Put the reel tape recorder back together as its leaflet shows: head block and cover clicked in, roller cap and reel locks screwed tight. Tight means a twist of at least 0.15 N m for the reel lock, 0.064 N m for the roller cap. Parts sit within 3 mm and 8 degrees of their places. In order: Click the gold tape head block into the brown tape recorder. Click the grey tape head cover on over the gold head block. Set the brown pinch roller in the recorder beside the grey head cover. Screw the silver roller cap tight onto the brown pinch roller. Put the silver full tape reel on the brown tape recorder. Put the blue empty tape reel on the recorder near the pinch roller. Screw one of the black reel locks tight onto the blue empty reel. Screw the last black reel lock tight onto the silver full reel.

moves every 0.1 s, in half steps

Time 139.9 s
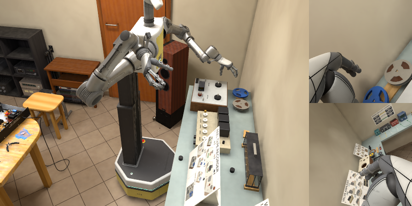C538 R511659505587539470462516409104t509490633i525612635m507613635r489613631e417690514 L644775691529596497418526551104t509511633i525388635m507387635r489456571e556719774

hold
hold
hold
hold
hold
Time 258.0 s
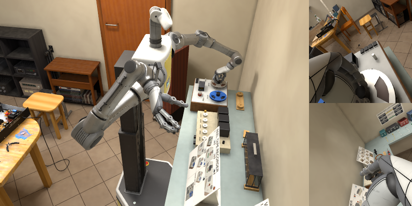C538 R521659436587539471463516409104t509490633i525612635m507613635r489613631e427690445 L629791695500600500599500487019t515469633i526434635m507432635r489453560e581703703

L500498496500610500500t500484496
L500498496500610500500t500484495
L500498496500610500500t500484495
L500498496500608500500t500484495
L498498496500608500500t499484495
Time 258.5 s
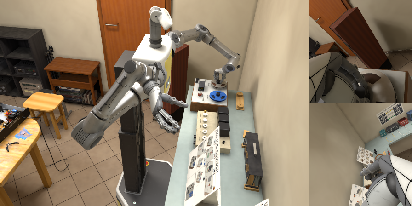C538 R521659436587539471463516409104t509490633i525612635m507613635r489613631e427690445 L629791695500600500543500410019t516468633i526434635m507432635r489453560e580693706

L498498496500610500500t499484495
L498498498500610498500t499484495
L498498498500610498500t499484495
L496498498500608500500t499484495
L498498498500608500500t499484495
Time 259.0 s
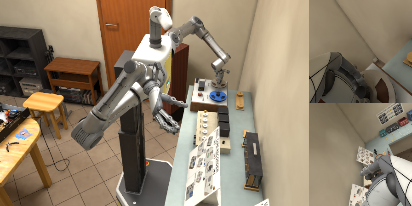C538 R520659436587539471463516409104t509490633i525612635m507613635r489613631e427690445 L629791694500600500448500415019t515469634i526435635m507433635r489453560e571682714

L498498500498610500500t499484495
L496498500498606498500t499483495
L496498500500574498500t500483495
L496498500500532498500t500482495
L498498500498508500500t499483495m500507497
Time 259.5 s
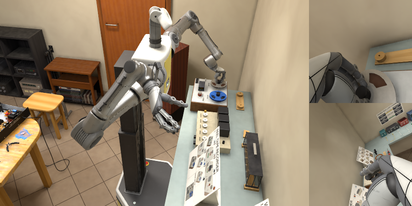C538 R520659436587539471463516409104t509490633i525612635m507613635r489613631e427690445 L629791695500600501408500461019t515469633i526434635m507434634r489453560e562674719

Lt499483495
Lt499483495
Lt499486496i499507498m500506498
Lt500494498i500503499m500503499
Lt500501500i500499500m500499500
hold
Lm500499500
Lt500501500i500499500m500499500
L498498498500498500500t500502500i500498500m500498500
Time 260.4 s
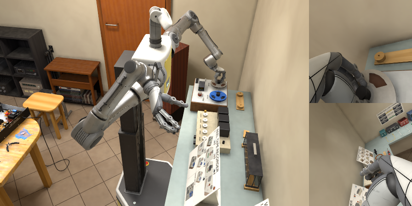C538 R521659436587539471463516409104t509490633i525612635m507613635r489613631e427690445 L629791695500600500408500461024t515471634i526431635m507432635r489453560e562673719

L500498500500464500500t499505500i500493500m500493500r500501502
L500500500500422500500t499504500m500492500r500502506
L498500498500398500500t500502500m500495500r500503507
L498498498502394500500t500499500r500502507
L498498500502392500500r500501505e550550466
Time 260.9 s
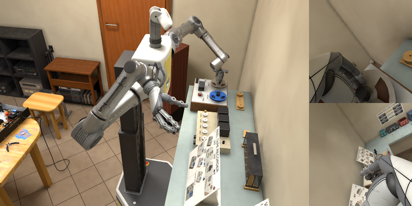C538 R521659436587539471463516409104t509490633i525612635m507613635r489613631e427690445 L629791695501600499451500413034t514475634i526425635m507424635r489456568e569682715

L498500500500390500500
L498500500500390502500r500500502
L496498500500392502500
L498498500500392502500
L498500500500392502500
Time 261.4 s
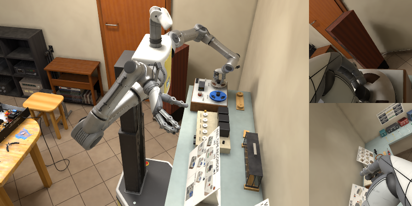C538 R521659436587539471463516409104t509490633i525612635m507613635r489613631e427690445 L629791695501600500555499416034t515474634i526425635m507424635r489456571e579694707

L498500500500392502500
L498498500500392500500
L496498500500394500500
L496500500500394500500
L498500502500394500500
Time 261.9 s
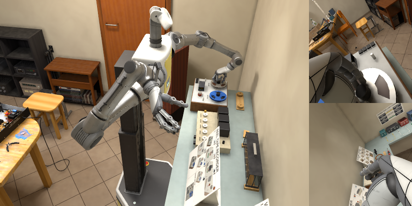C538 R521659436587539471463516409104t509490633i525612635m507613635r489613631e427690445 L629791694500600500600500501034t515474634i526425635m507424635r489456571e582704702

L496500502500394500500
L498498502500394500500
L498498500500392498500
L498500500500394498500
L496498502498394498500
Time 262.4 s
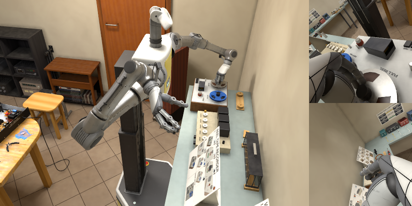C538 R521659436587539471463516409104t509490633i525612635m507613635r489613631e427690445 L629791694499600501554500584034t515474634i526425635m507424635r489456571e572709707

L496498502498394496500
L496498500500394496500
L496498500500394498500
L498496500500392498500
L498498498500392496500
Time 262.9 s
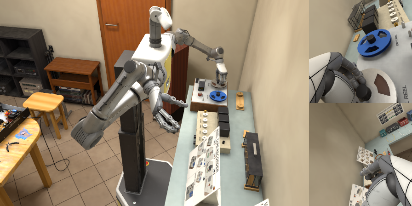C538 R520659436587539471463516409104t509490633i525612635m507613635r489613631e427690445 L629791695498600501459499591034t515474634i526425635m507424635r489456571e549706720

L496498496500394496500
L496496496500408496500
L498496496500422496500
L498500494500430496500
L498500494500446498500
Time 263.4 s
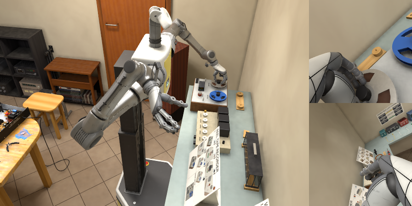C538 R520659436587539471463516409104t509490633i525612635m507613635r489613631e427690445 L629792695500600500407500537033t515474634i526425635m507424635r489456571e542690726

L498498496500466498500
L498498496500476500500
L498498496500478500500
L498496500500478500500m500500501
L496496504500478500500
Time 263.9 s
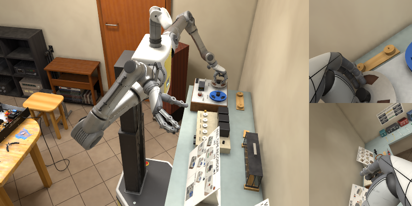C538 R521659436587539471463516409104t509490633i525612635m507613635r489613631e427690445 L629791694500600499401500514034t514475634i526425635m507424635r489456571e556674722

L494498504502478500500
L494500504502478500500t500499501
L496500502502480500500
L498500500500474500500
L500498498500446500500
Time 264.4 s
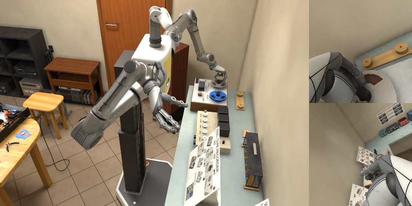C538 R520659436587539471463516409104t509490633i525612635m507613635r489613631e427690445 L629791695501600499401501490034t514474635i526425635m507424636r489456571e560670720

L500498498500416500500t500500499
L496500500502398502500e547510476
L494500500502398502500
L494500498504432502500
hold
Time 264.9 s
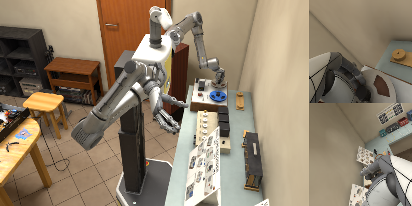C538 R521659435587539471463516409104t509490633i525612635m507613635r489613631e427690445 L629791695500600500433499425033t515474634i526425635m507424636r489456571e570673715

L498500498502496500500
hold
L498498500m500502499
L500498500500498498500t501497500i500504500m500506499
L500498500m500505500
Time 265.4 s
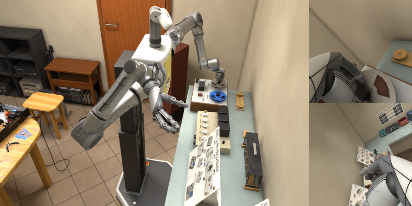C538 R520659436587539471463516409104t509490633i525612635m507613635r489613631e427690445 L629791695500600500434500424029t515472634i526427635m507428635r489456571e571673714

Lt501497500i500504500m500504500
Lt500497500i500504500m500504500
L498498500500502500500i500504500m500505500
Lt500502500i500504500m500502500
Li500504500m500499500
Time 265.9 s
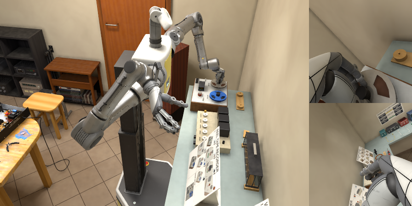C538 R520659436587539471463516409104t509490633i525612635m507613635r489613631e427690445 L629791695500600500434500425023t515471634i526433635m507431636r489456571e571673715

Li500504500
L496498500i500505500
L496498500500502500500t500494499i499502499m500504499
L496498500500522500500t502478494i498509496m499512495r500500497e494488504
L498498500500544500500t504465487i497517493m499518492
